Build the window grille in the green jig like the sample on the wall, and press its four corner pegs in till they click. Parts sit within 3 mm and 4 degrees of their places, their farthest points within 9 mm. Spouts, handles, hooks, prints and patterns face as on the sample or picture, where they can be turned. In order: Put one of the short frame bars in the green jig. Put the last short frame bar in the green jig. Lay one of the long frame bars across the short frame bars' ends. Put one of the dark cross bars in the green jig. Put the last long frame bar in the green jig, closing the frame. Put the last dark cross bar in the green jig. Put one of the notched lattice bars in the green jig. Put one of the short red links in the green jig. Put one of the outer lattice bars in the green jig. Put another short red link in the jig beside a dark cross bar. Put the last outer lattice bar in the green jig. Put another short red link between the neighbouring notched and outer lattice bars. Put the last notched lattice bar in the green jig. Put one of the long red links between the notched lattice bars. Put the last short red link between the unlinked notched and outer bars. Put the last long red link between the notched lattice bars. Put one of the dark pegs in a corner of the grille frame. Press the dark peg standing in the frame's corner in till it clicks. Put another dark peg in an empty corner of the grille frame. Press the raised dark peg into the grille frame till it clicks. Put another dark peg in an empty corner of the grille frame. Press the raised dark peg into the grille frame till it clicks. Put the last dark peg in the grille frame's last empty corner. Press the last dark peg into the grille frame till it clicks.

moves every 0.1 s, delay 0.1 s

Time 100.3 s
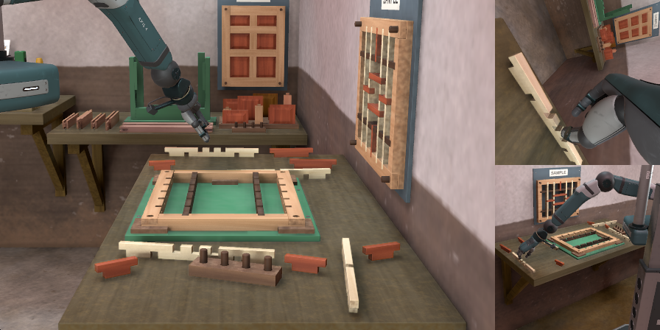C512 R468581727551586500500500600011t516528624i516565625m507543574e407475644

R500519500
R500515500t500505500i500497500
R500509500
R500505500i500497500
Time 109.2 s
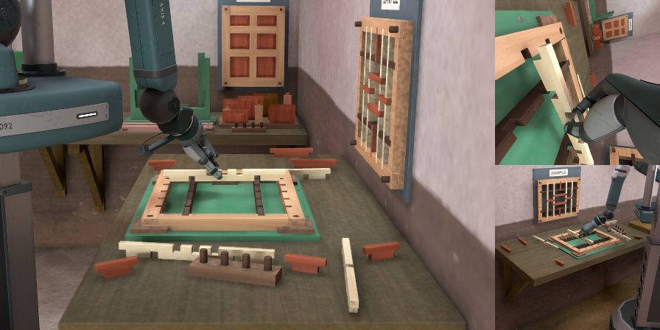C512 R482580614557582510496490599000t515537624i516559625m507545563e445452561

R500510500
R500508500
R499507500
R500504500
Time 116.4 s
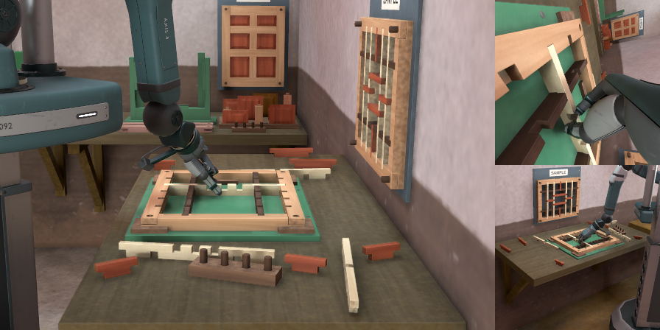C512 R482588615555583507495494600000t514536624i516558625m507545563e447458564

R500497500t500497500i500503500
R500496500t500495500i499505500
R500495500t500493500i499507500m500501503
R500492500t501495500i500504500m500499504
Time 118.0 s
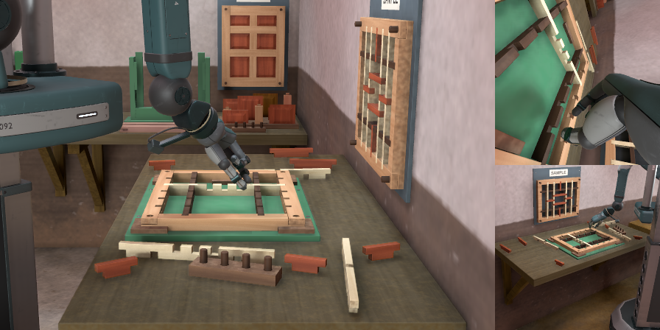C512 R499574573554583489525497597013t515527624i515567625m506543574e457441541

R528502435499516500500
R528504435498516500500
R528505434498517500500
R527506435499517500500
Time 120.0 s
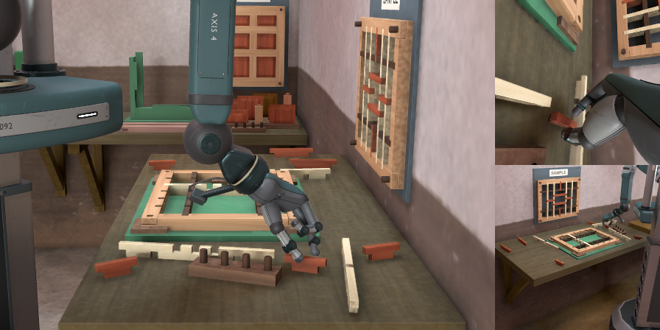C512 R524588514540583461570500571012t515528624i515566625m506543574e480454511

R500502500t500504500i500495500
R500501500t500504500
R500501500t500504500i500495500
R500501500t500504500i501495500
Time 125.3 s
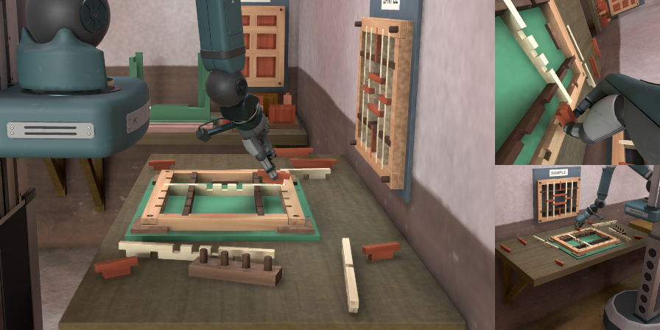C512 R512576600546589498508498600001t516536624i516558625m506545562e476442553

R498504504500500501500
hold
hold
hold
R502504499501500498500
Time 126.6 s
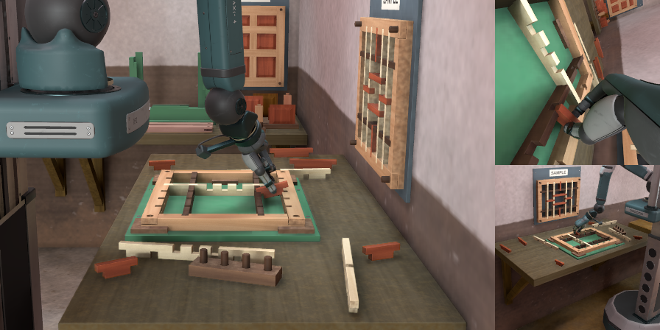C512 R512584602547588501507495600000t515536624i516558625m506545562e479450558

R498504500
hold
hold
hold
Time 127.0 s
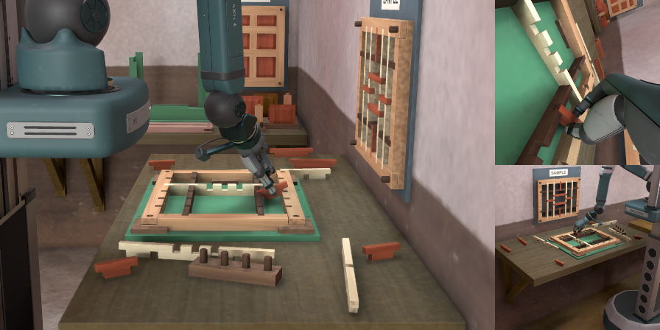C512 R512585602547588501507495600000t514536624i516558625m507545562e479451559

R497501499499500501500
R495499499499500502500
R493500500t504511497i502487495
R493501500500500501500
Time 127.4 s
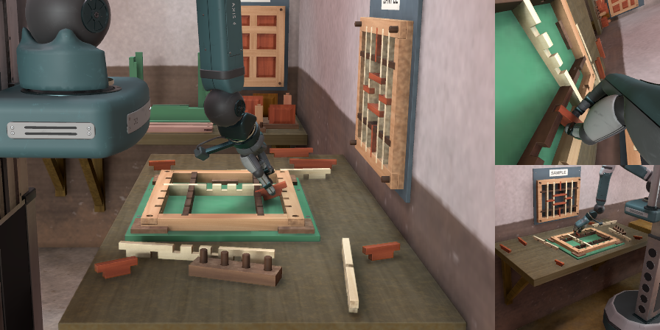C512 R511584602546589500507496600000t513536624i516558625m507545562e478451558

R495502499500500501500
R498503499
R499504498500500500500
R499503497
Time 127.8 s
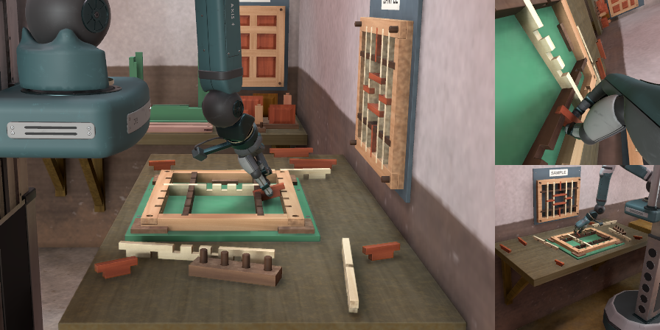C512 R510585602545589500507496600000t513536624i516558625m507545562e478451559

R498502500
R498502503
R499503502t505511497
R499504499
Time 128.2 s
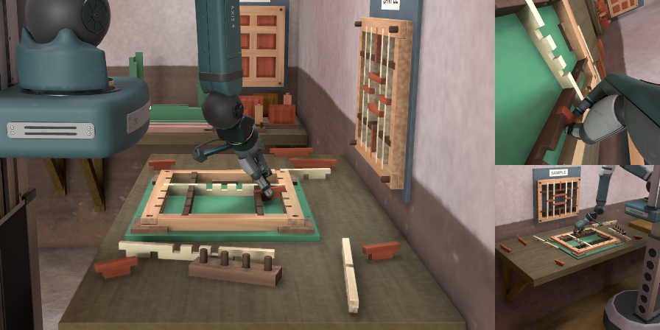C512 R510586602545589501507495600000t513536624i516557625m507545562e478452559

R501505498t506512496i502489496
R503506499
R502504499500500499500
hold
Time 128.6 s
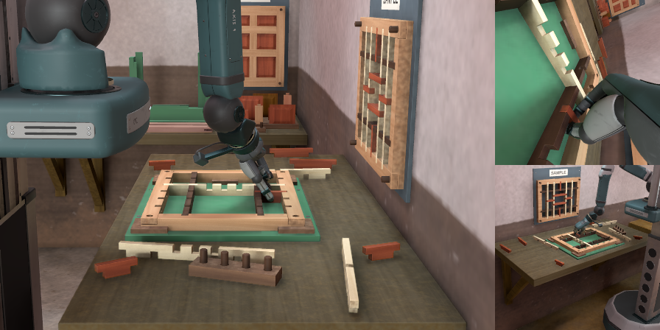C512 R510587602545589500507496600001t515535624i516557625m507545562e479453560

R501502500500500500500
hold
R500501500t503510497i501492497
Rt501503499i500497499
R501500500t500499500i500501500
R501499500t500497500i500503500
R501497500t500495500i500505500
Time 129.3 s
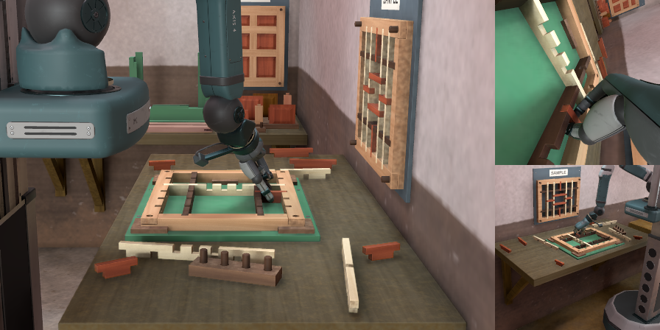C512 R511587602546589500507496600003t515534624i516559625m507545562e479453560

R500496500t500494500i499506500m500499505
R500494500m500499504
R500492500t500498500m500499508
R500489500m500500505
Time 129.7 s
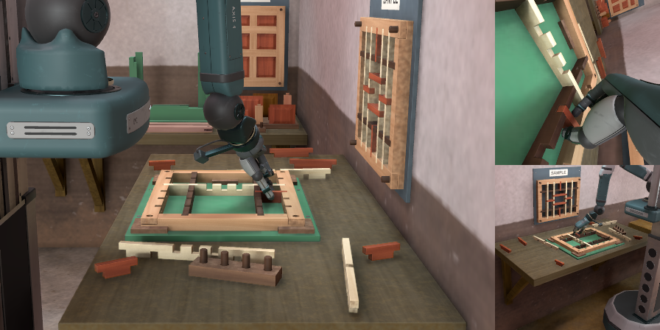C512 R511586602546589501507496600011t515528624i515565625m507544566e479452559

R500484505500499500500m500500503
R502480513499498500500m500500502
R504480527499497500500m500500502
R505483540499495500500
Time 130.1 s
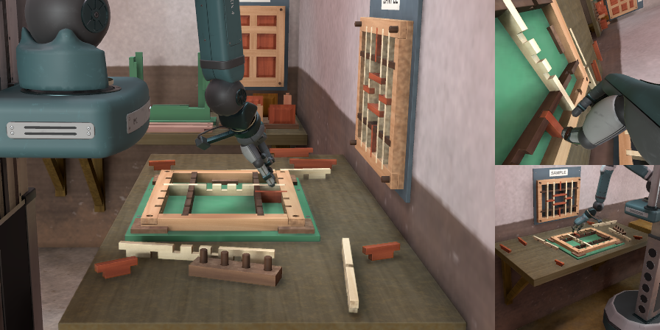C512 R511579606546589501506496600011t515528624i515566625m507543571e477447557

R507488554499494499500m500500502
R508494562499493499500m500500502
R508498565499494499500
R507500566500494499500
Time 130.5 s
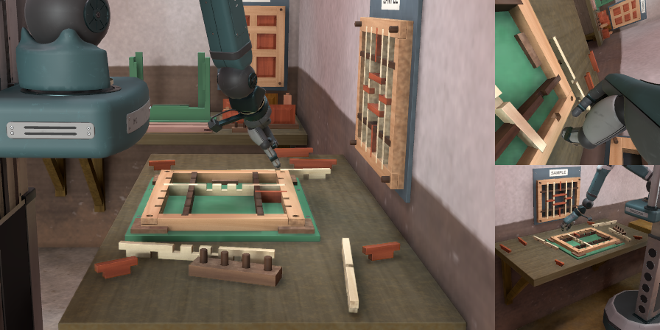C512 R514575628547588503497498600011t515528624i515566625m507543573e473448560

R507503565500494499500
R507506563500495499500
R506510553500496499500
R504512541500496499500
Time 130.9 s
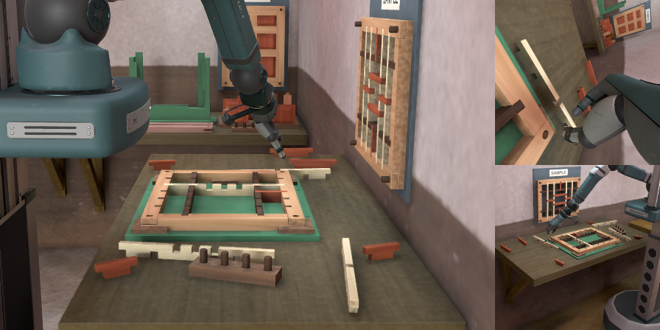C512 R518576655547588505490500599011t515528624i515566625m507543574e473462568

R501511525
R500509513
R500505505
hold
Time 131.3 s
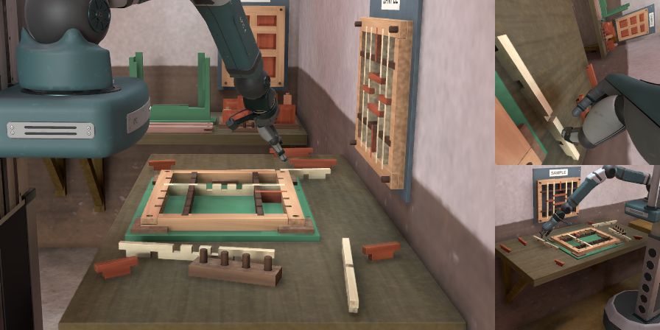C512 R518580664548588506487500599011t515528624i515566625m507543574e473473573

hold
hold
hold
R500510499
R500518499
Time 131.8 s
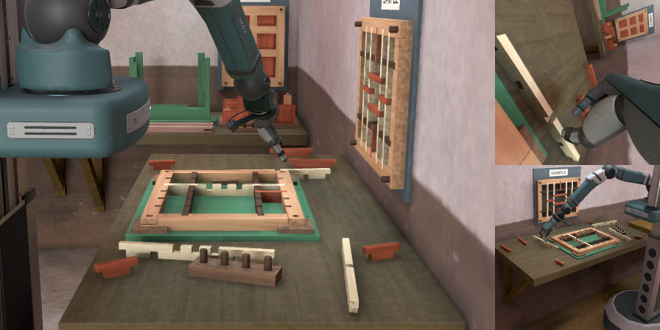C512 R518581664548587507487500599011t515528624i515566625m507543574e473474573

R500521499
R500515500t500504500i500496500
R500510499
R500505499t500504500i500496500
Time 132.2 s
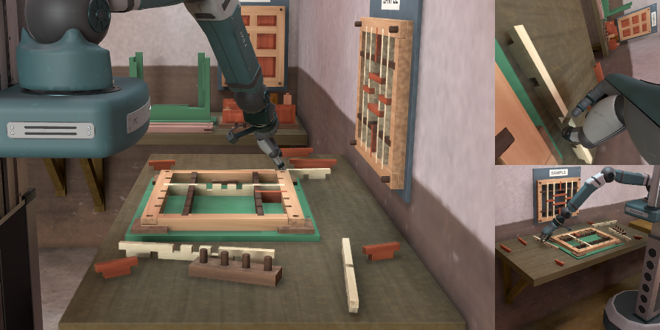C512 R518588664548588507487500599009t515530624i515564625m507543574e473479574

R500503500t500504500i500496500
Ri500496500
R500501500t500504500i500496500
Rt500502500i500495500
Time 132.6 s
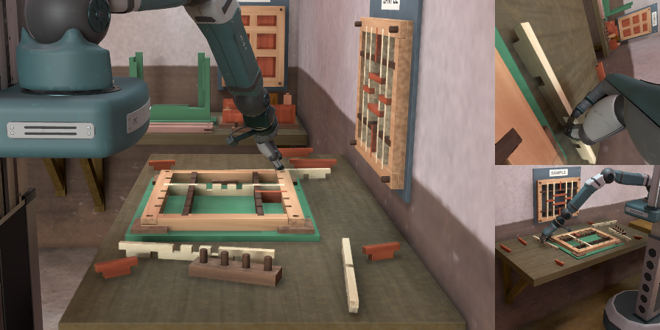C512 R518589664548588507487500599002t515534624i516559625m507543574e473481575

Ri500498499
R500499500t501506498i501494498m500500499
R500495500t501510496i501491496m500500497
R500491500
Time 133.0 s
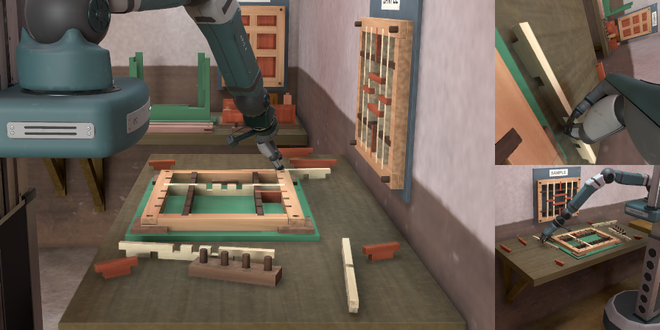C512 R518589664548588507487500599001t515535624i516558625m507543573e473481575

R500488500t501510497i502490497m500500497
R500487499m500500497
R500479499m500500497
R500471498499501501500m500500497
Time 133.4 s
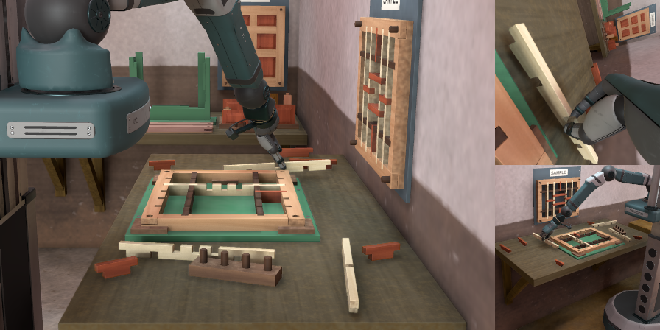C512 R518584664548588507487500599000t515535624i516558625m507544569e473477574

R498466493498505506500
R496466487497510512500m500500497
R494469479495518518500
R493473471494525523500m500500497
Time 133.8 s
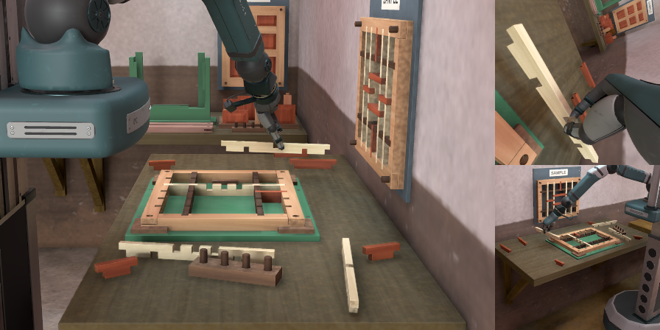C512 R517571660538592500497502600000t515535624i517558625m507544566e472466571

R492476466492531526500
R491479464490534526500
R491483463489536525500m500501499
R491487463488537523500
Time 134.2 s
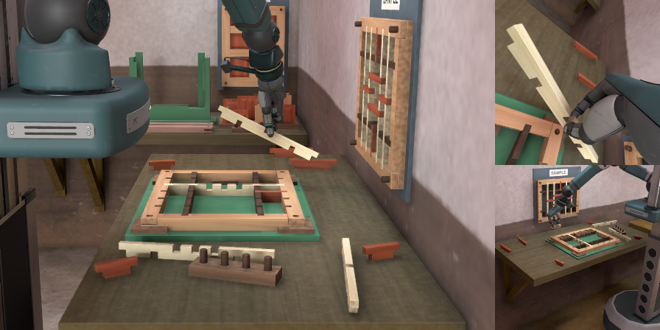C512 R512562645498598480536519591000t515536624i517558625m507544564e472455565

R490493462487538521500
R490497461486539518500
R490500461485539516500
R489503460484539514500
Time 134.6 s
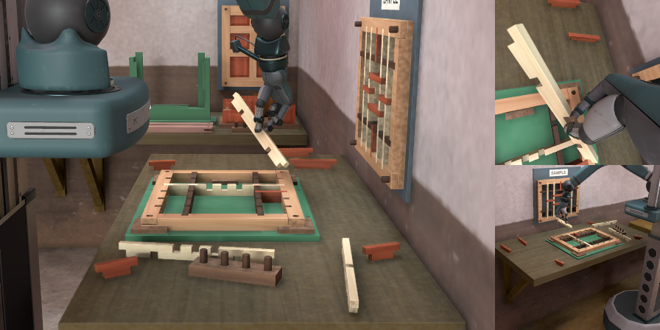C512 R506559630458588475568548555001t515536624i517558625m507545563e473449561

R488504460483540512500
R488505459481540510500
R487506459479539508500
R486506460478539506500
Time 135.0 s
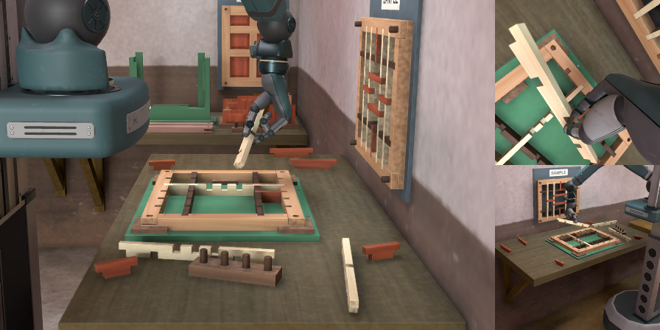C512 R501560613434574487575566498001t515536624i516558625m507545563e475447558

R485506460477538504500
R484506460475537502500
R484507460473536500500
R483508460472535498500
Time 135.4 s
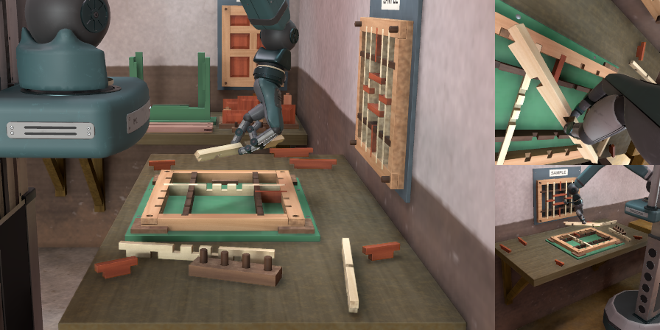C512 R495562597428570501555558440001t515536624i516558625m507545563e477447556

R482508460470533496500
R482508461469530494500
R484510466471526494500
R487512472475520494500
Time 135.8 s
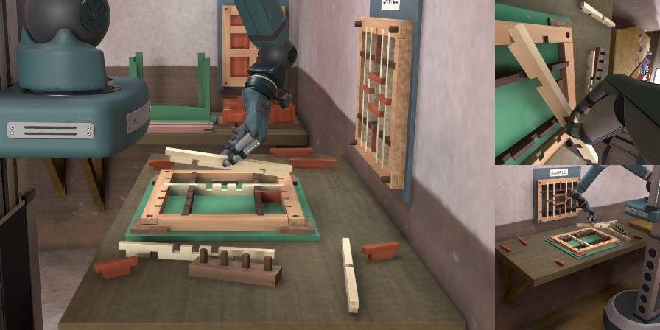C512 R489565581435576503521522405001t515536624i517558625m507545563e479449557

R491511481482513495500
R494508489489507497500
R497504496495503499500
R499502499
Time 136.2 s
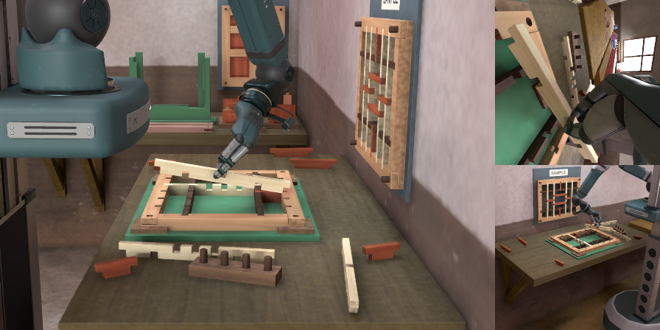C512 R486569573440580496505499400001t515536624i517558625m507545563e481454559

Rt502509497
hold
R500501500500500500500
R502507500498501499500
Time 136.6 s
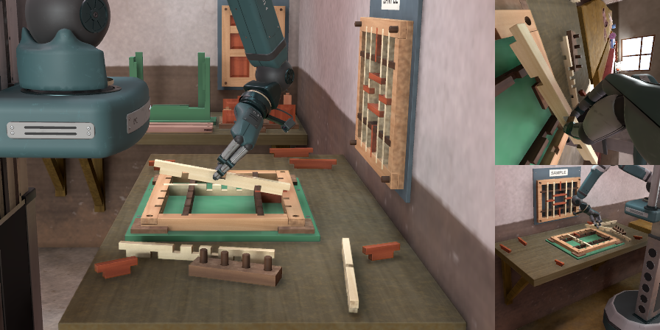C512 R486569573440580496505498400001t516536624i517558625m507545563e481455560

R503514501496502499500
R503518501497502500500
R501518500
R500514500
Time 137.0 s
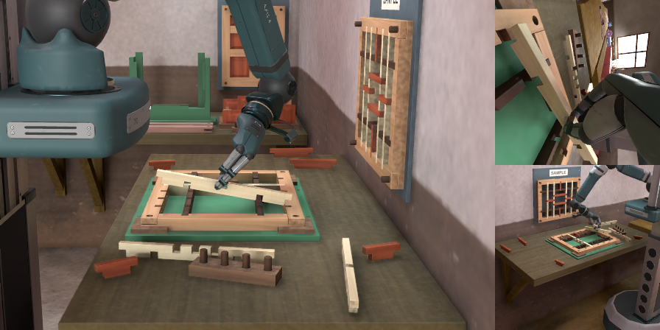C512 R487575573440580494502494400001t516535624i517558625m507545563e483460562

R500509500
R500506500
R500506500
R499509500500500499500
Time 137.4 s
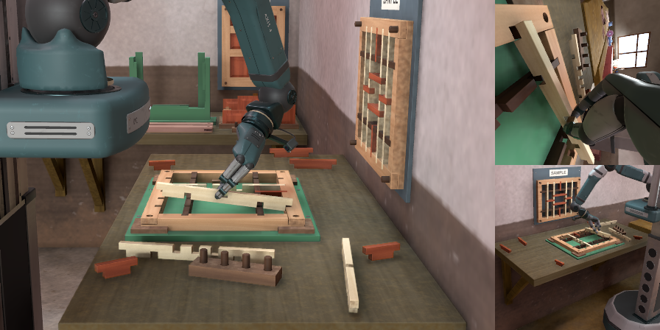C512 R487579573440580494502494400001t516535624i517558625m507545563e484464563

R498511500501500498500
R499510500
R500507500
hold
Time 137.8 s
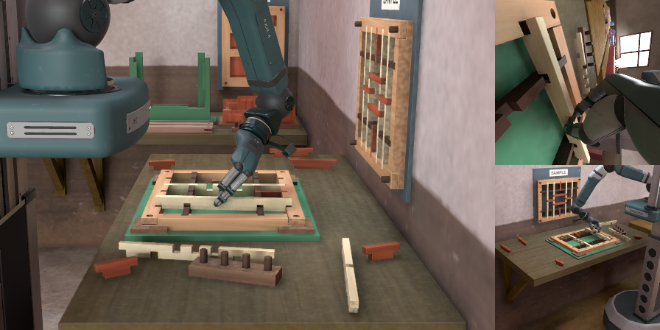C512 R486583573441581495502495400001t516536624i516558625m507545563e484466564

hold
R500501499
hold
hold
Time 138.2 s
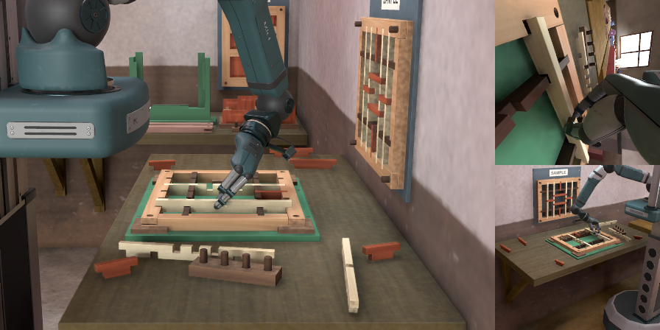C512 R486584573441581495502495400001t516535624i517557625m507545563e484467564

hold
R500496500
R500492500
R500486500
R500483500
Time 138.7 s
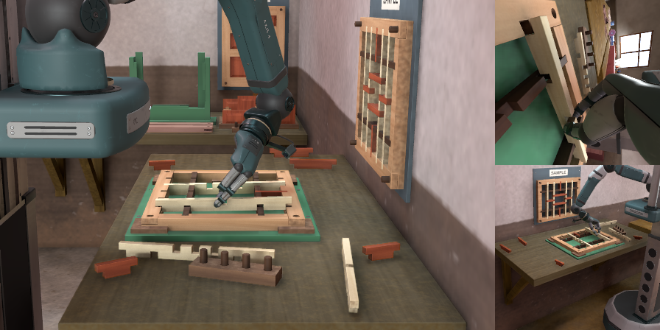C512 R486582573441581495502495400001t516535624i517557625m507545563e484466564

R501488500
R501495500
hold
hold
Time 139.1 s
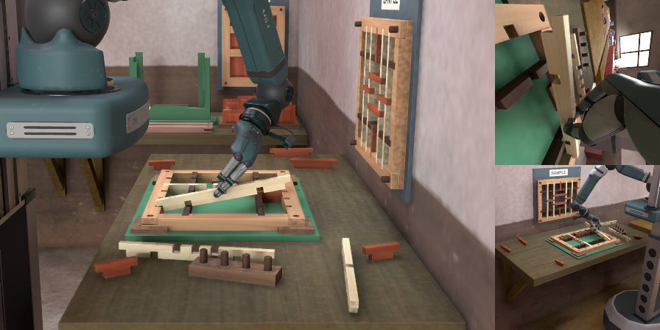C512 R486578573442581495502495400001t516535624i517558625m507545563e483462563

R498495500501500499500
R496492500502499498500
R497495499
R499501499
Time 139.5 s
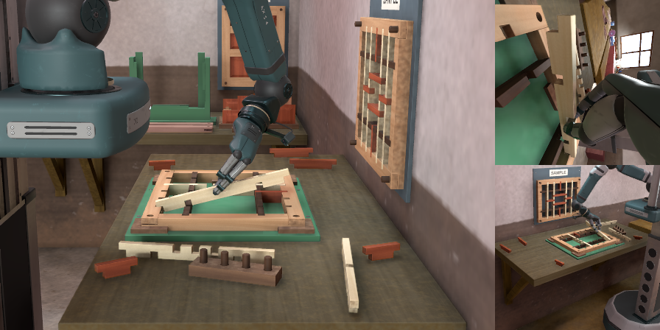C512 R485576574443582496503497400001t516535624i517558625m507545563e482460562

R501506500
R501507500
R500507499
R500507499
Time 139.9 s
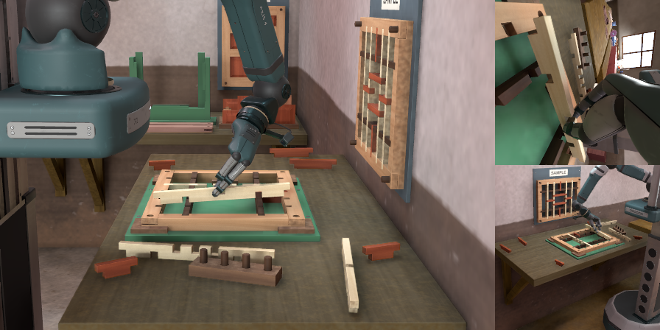C512 R485578574443582496503497400001t516535624i517558625m507545563e482461562

R501510500500500500500
R502512500500500501500
R502511500
R501508500
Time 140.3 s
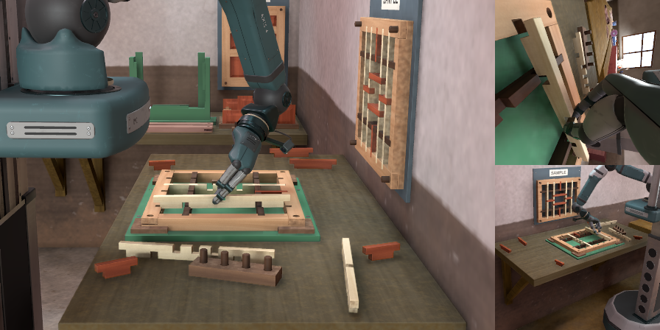C512 R486582573442582496503497400001t516535624i517558625m507545563e483464563

hold
hold
hold
R500502500t502510497i501488495
R501504499501500499500t502511497
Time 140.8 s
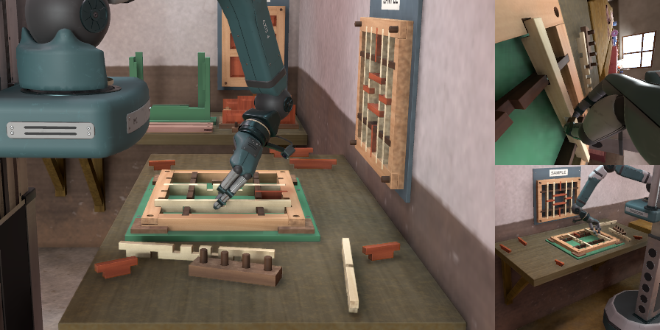C512 R486584573442581496503497400001t516535624i516558625m507545563e484466564

R501506499501500500500i502488495
R500507499t502512497
R500507500t503513496
R500507501i502489496
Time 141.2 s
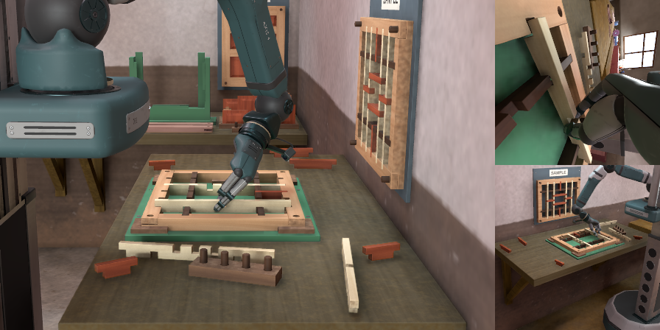C512 R486585573442581497503498400001t515535624i516556625m507545563e484467564

R500506500
R500506500
hold
hold
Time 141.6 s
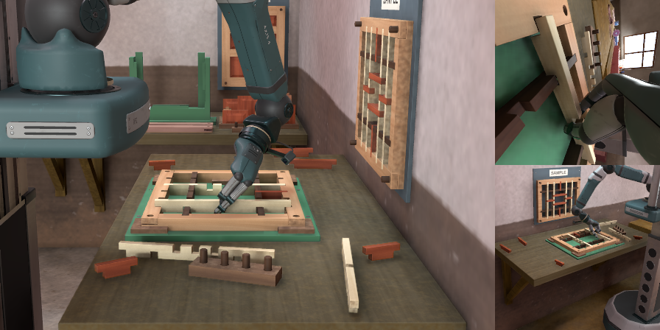C512 R486587573442581497503498400000t515535624i516557625m507545563e485468564

hold
R495496500500499499500t503510497i502490497
R491490500500498499500t501504499i500496499
R492489500500498500500t499499500i499500500
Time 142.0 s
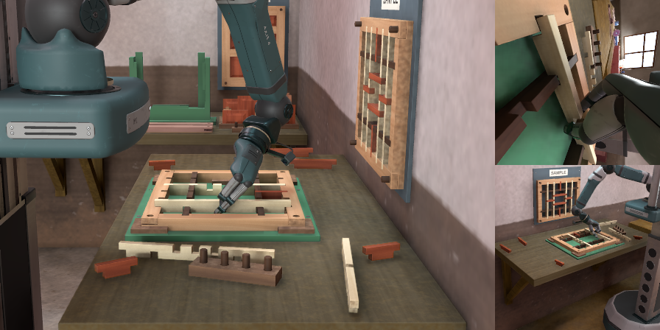C512 R486587573442582496503498400001t516535624i516557625m507545563e484468564

R497492500t500502500i500499500m499499511
R500496500t500509498i501493498m499499509
Rt501515495i502487495m500500504
Rt502516494i503485494m500500497
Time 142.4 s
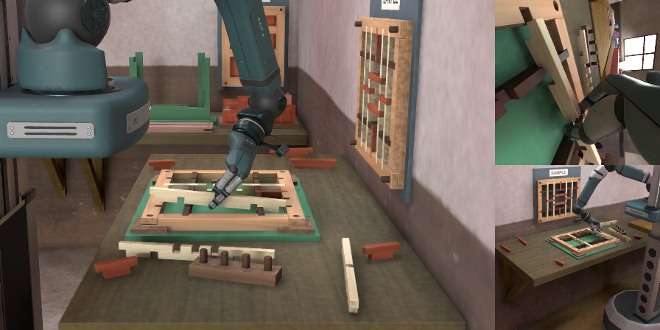C512 R484584573442582495505498400001t515535624i516558625m506543571e482465564

Ri503484494
Rm500500497
Rm500500497
R501502500m500500497
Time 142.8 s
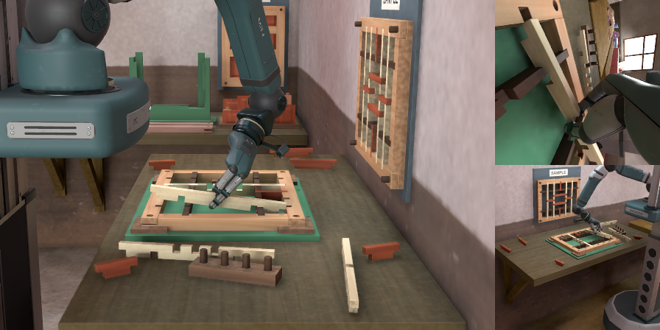C512 R484584573442582495505498400000t515536624i517558625m506544568e482465564

R501503499
R501503497500501500500m500501497
R500502496
R500502501500500500500
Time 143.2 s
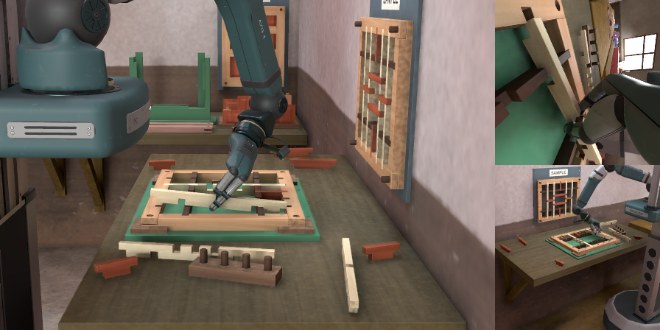C512 R484585573442581496505498400000t515536624i517557625m506544565e483465564

R500501506500499500500
R500502504
R500503497
R500503495500501500500
